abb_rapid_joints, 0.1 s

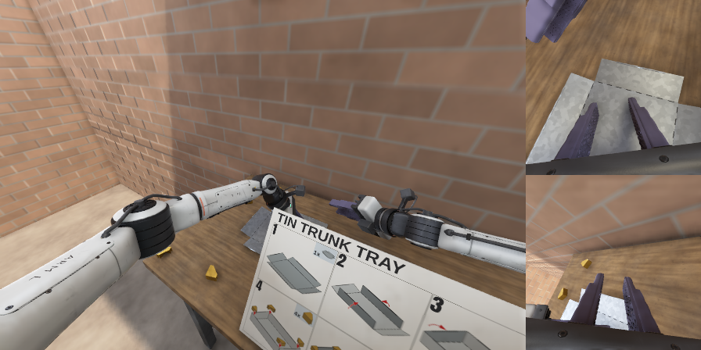R joints 83 50 -107 93 27 -14 -61, 665 -165 99, 75 46 -48, -5 -68 -73, 32. L joints 73 7 -84 47 -75 58 -58, 590 -73 18, 3 -59 -80, -100 -5 0, 50. Torso joints 382. Base. Camera 154 15 532, 83 13 -54, 16 -99 0
T_ROB_R: MoveAbsJ [83.2,49.7,-106.9,92.5,27.2,-13.5,-61.1], vmax, fine, tool0;
T_ROB_R: g_MoveTo 32.0;
T_ROB_L: MoveAbsJ [72.8,6.6,-84.4,47.0,-74.6,58.0,-57.6], vmax, fine, tool0;
T_ROB_L: g_MoveTo 49.5;
Set_torso [381.7];
Set_base [0.0,0.0,0.0];

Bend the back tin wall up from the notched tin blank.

T_ROB_R: MoveAbsJ [88.7,44.2,-120.2,86.3,35.1,-5.5,-64.0], vmax, fine, tool0;
T_ROB_L: MoveAbsJ [71.3,5.3,-85.6,45.4,-75.6,57.1,-58.0], vmax, fine, tool0;
T_ROB_L: g_MoveTo 50.0;
Set_torso [380.4];
